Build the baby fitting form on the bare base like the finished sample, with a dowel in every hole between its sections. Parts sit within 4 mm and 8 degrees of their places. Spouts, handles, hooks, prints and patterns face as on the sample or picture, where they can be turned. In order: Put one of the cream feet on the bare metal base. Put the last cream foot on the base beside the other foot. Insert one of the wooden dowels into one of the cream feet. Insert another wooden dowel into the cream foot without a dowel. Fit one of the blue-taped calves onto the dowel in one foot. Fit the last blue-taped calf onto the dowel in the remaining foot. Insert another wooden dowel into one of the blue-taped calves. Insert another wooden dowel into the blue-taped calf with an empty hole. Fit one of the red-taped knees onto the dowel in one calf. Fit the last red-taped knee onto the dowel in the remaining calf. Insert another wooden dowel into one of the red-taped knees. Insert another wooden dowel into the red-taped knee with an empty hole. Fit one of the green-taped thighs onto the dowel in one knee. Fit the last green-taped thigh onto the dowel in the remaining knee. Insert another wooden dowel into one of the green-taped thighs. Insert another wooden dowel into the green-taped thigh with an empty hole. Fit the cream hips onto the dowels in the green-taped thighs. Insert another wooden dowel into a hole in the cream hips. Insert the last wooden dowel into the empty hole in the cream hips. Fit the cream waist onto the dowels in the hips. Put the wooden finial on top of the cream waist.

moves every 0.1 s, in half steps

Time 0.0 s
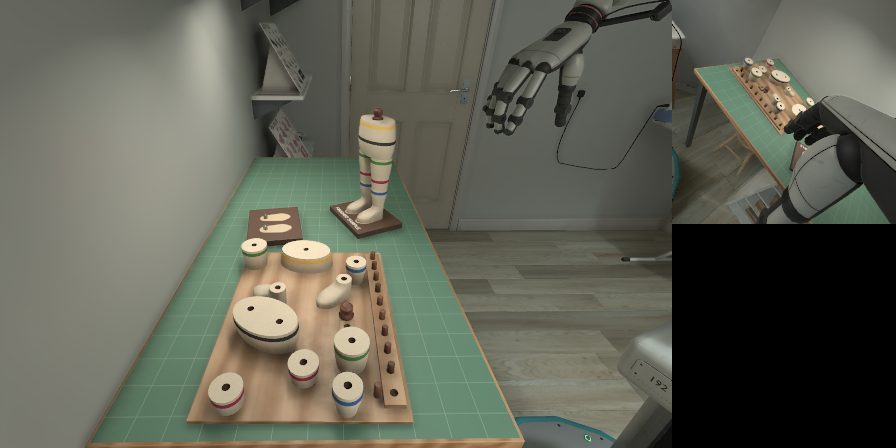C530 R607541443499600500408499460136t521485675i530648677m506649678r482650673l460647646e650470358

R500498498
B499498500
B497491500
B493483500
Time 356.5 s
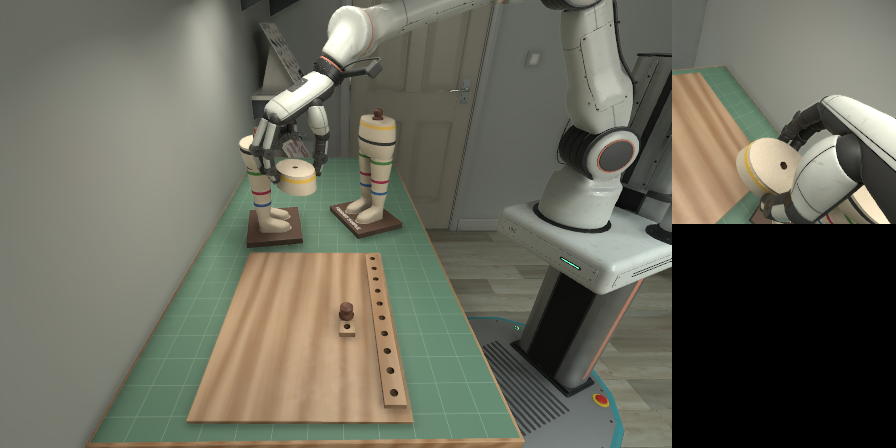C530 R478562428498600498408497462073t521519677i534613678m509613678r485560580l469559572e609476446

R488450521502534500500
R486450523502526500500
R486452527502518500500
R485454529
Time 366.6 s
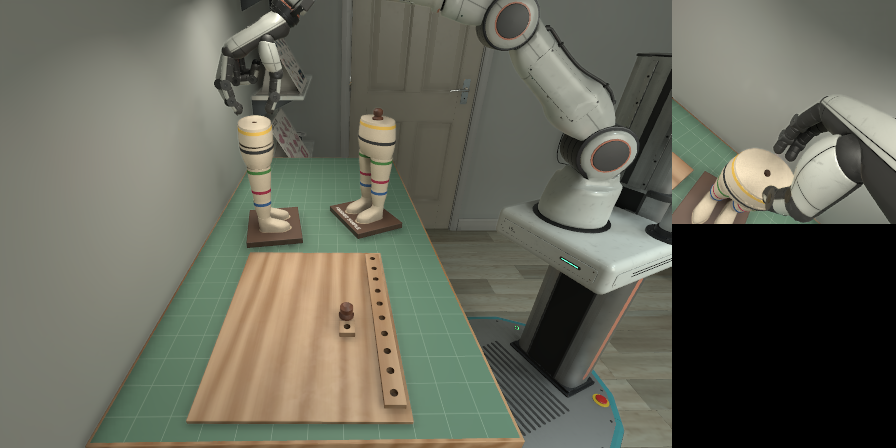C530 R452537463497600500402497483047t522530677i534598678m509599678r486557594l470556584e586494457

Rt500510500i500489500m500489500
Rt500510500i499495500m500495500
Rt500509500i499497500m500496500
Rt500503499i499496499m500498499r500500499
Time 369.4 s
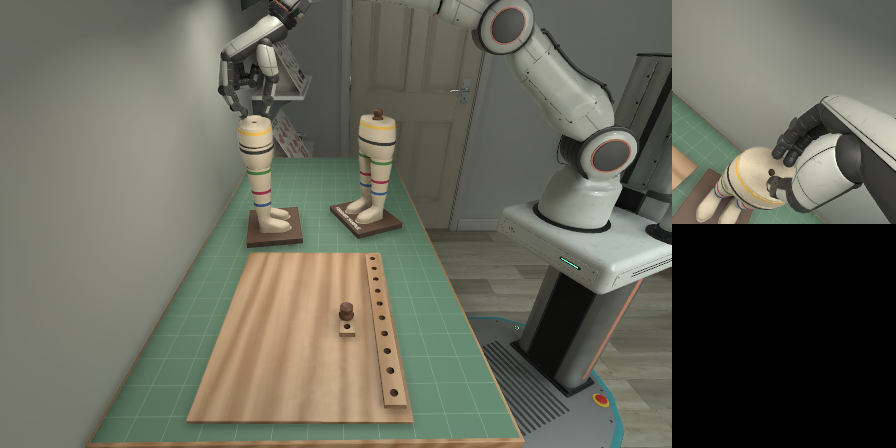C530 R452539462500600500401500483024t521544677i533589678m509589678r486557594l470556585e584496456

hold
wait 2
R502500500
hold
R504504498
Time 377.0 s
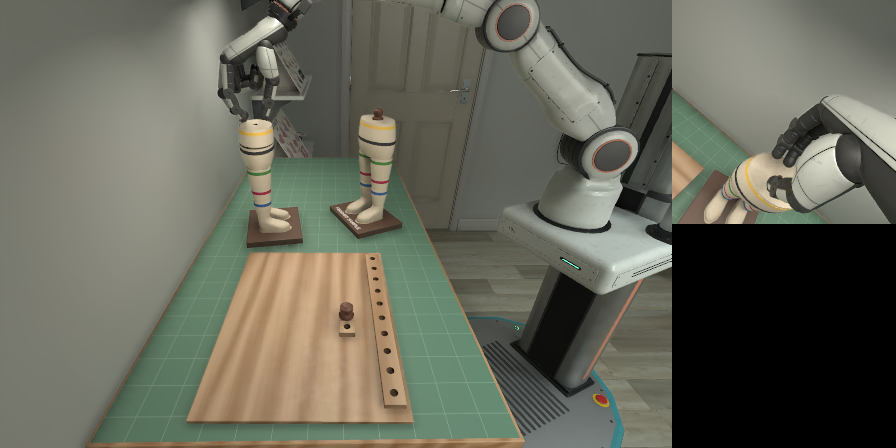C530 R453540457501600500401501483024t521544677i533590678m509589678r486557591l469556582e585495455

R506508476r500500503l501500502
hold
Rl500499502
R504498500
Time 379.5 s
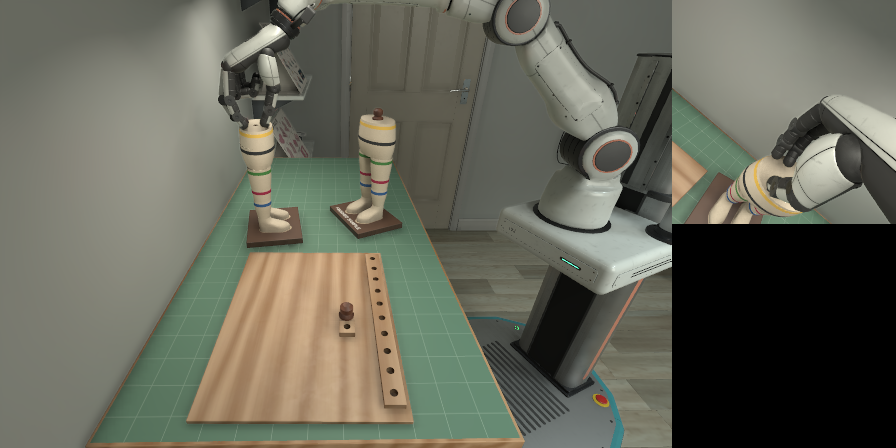C530 R453543455499600500401499483024t521544677i534590678m509589678r486557594l470555585e588492453

hold
hold
hold
R504492502500500496500i500500499
R504482502t500499499
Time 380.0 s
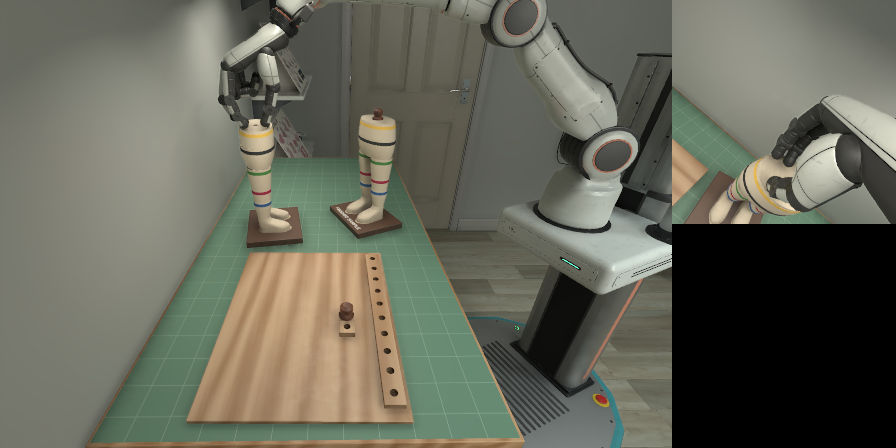C530 R453543455501600500401501483025t521543677i534589678m509590678r486557594l470555585e587492453

R502474502t500500499
R504472500
R504482498
hold
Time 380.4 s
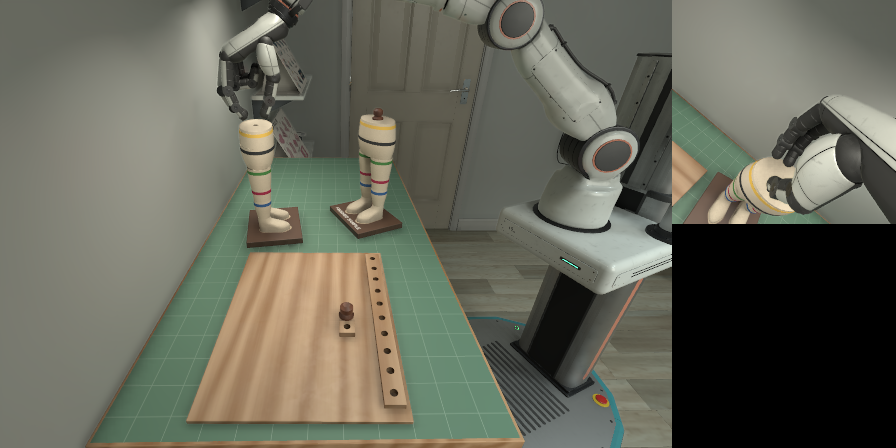C530 R453538455501600500401501483025t521543676i534589677m509590678r486557594l470555585e586494453

hold
R502498500
R502498502
R499498514
R497500530
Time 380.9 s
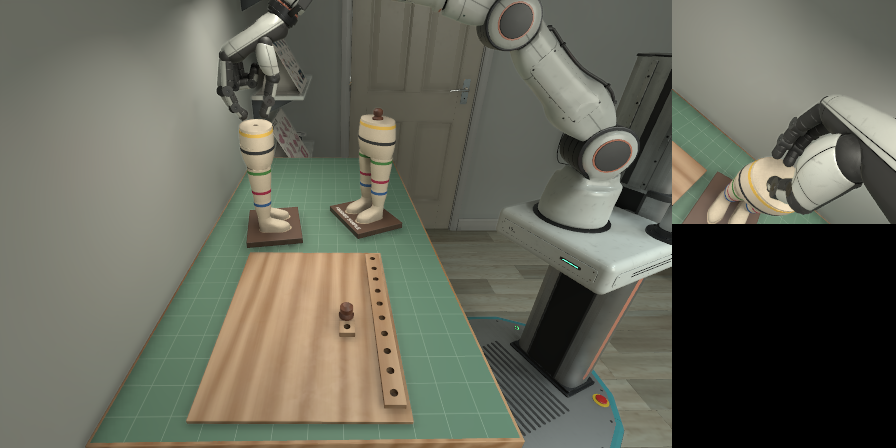C530 R453538457501600500401501483025t521543676i534589677m509590678r486557594l470555585e585494454

R494506550
R491510559
R494516548
R497518530
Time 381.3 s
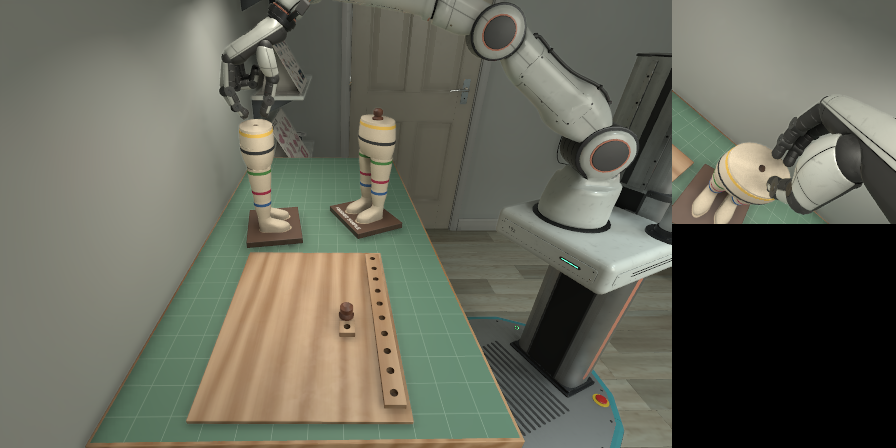C530 R451541468501600500401501483025t521543676i534589677m509590678r486557594l470555585e581499459

R501510512
hold
hold
R504498498
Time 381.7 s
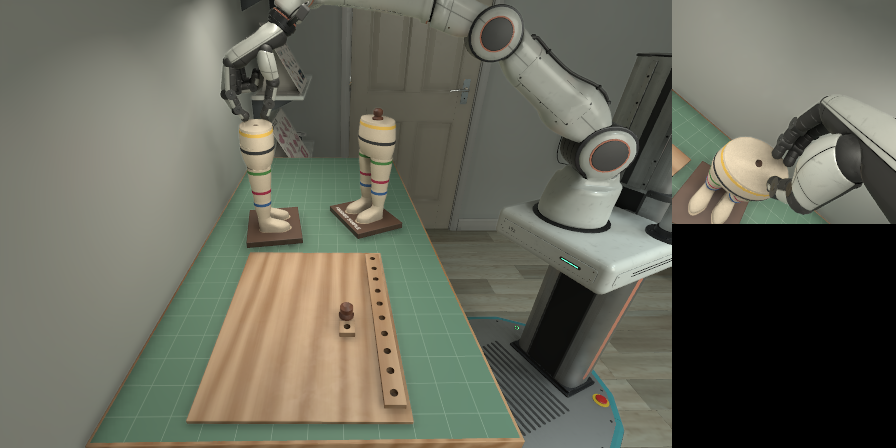C530 R451542469501600500401501483025t521543676i534589677m509590678r486557594l470555585e581499459

R504502498
R504506498
R504510498
R504514498
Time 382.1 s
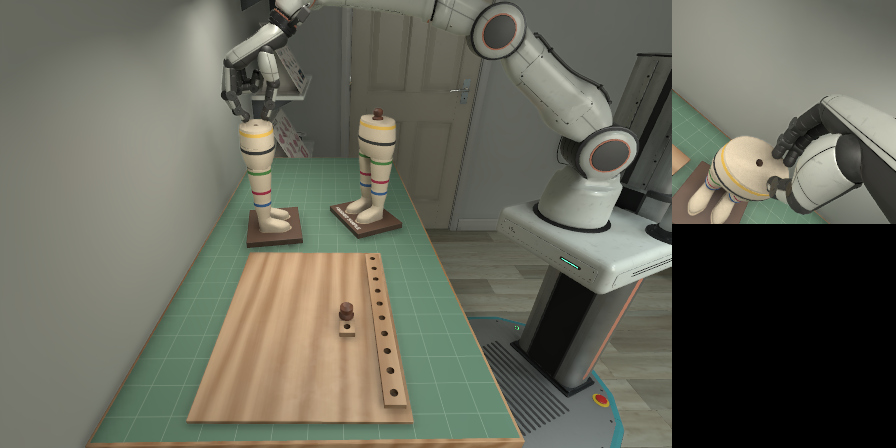C530 R451543469500600500401500483025t521543676i534589677m509589678r486557594l470555585e582498459

R504518498
R504522498
R504526498t500501501i500500501
R504532498
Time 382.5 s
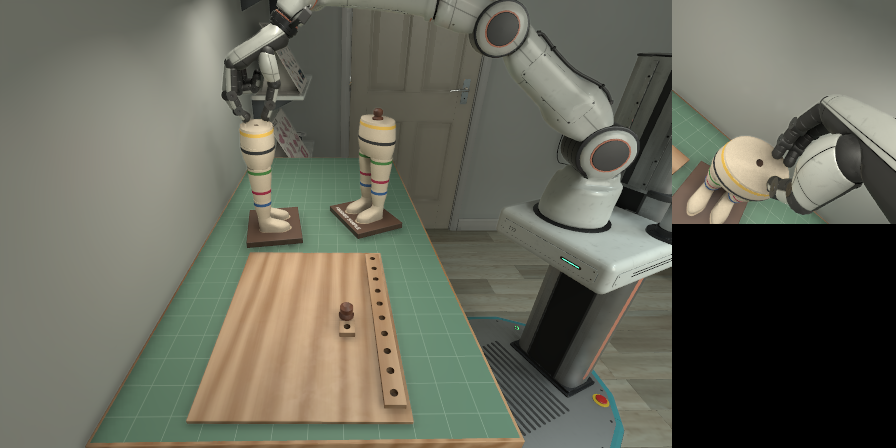C530 R451543469499600500401499483024t521543676i533589678m509589677r486557594l470555585e583497459

R502536498
R502542498
R502548498
R502552498
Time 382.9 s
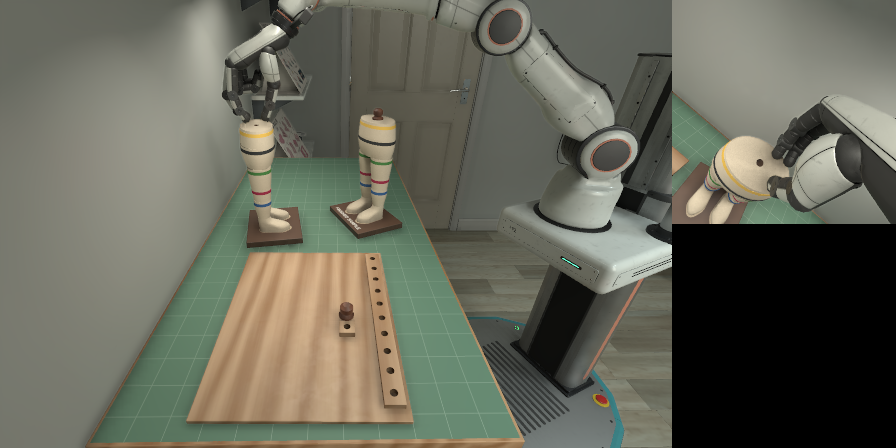C530 R451543469498600500401498483024t521544677i533589678m509589678r486557594l470555585e584497459

R502556498i501499500
R502560498
R498500498500500498500t501499500
R496500498
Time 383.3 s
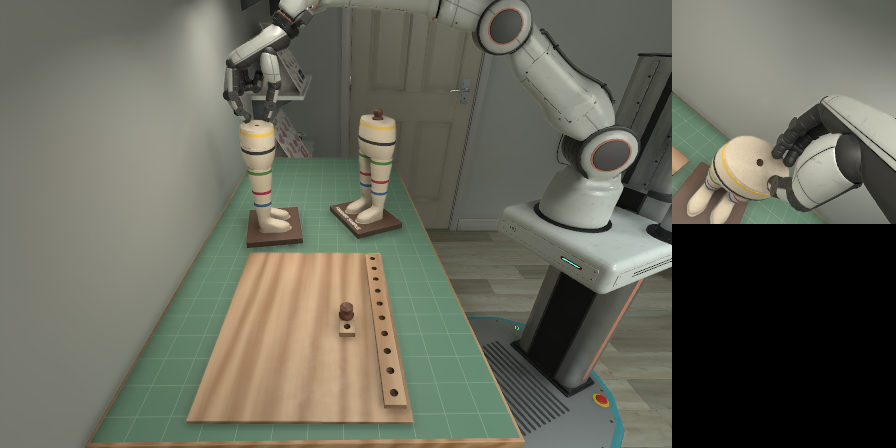C530 R451543470499600499401499484024t521544677i534589678m509589678r486557594l470555585e583497459

hold
hold
Ri499500500
Rm500500499
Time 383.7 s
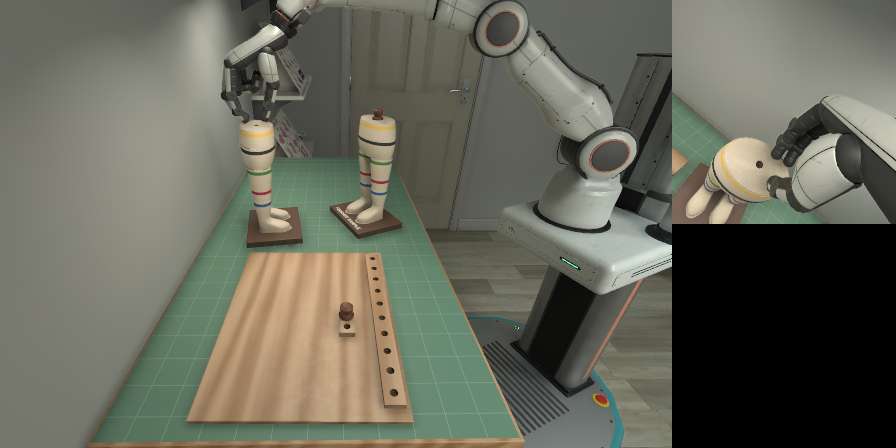C530 R451543469499600500401499483024t521544677i534589678m509589678r486557594l470555585e583497459

R504496498500498496500
R504486498t500499500
R502476498
R502470500m500500501
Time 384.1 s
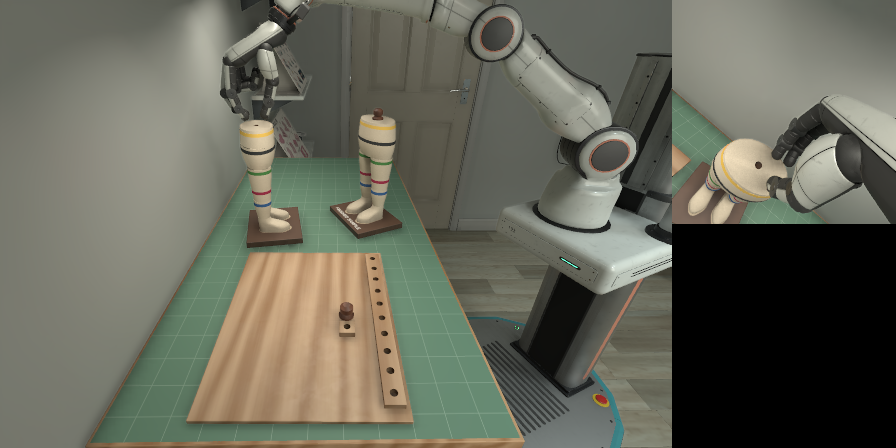C530 R451541469501600500402501483024t521543677i533589678m509589677r486557594l470555585e581500459

R502478500500498498500
hold
R504498498t500501500
hold
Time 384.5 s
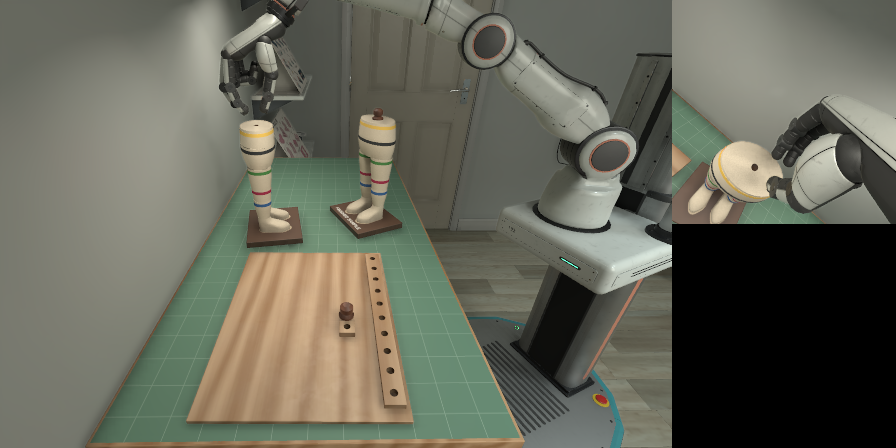C530 R451538469502600500402502482025t521543677i533589678m509589678r486557594l470555585e579503460

hold
R507488493t500495500i500505500m500505500
R514480481t500494500i500506500
R526482460
